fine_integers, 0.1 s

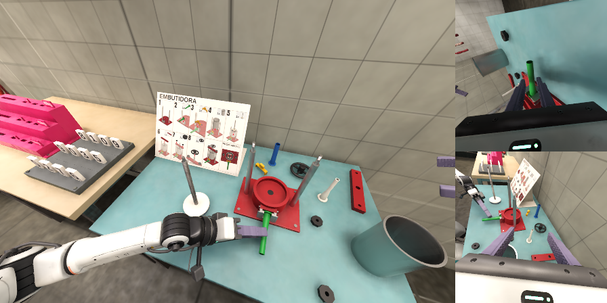R 371 -471 296, 55 62 -56, 77 -64 5, 91. L 328 -90 52, 18 -83 -53, 14 56 -82, 30. Base. Camera 153 2 560, 73 2 -68, 3 -100 0
37116,-47124,29621,-22474,-10933,-12209,9136,32795,-8980,5172,533,25673,-13833,3041,0,0,0

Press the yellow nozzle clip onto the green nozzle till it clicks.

39501,-45100,26613,-21659,-12545,-12432,5836,32735,-6382,7576,-419,26038,-14099,3041,6,-3,0
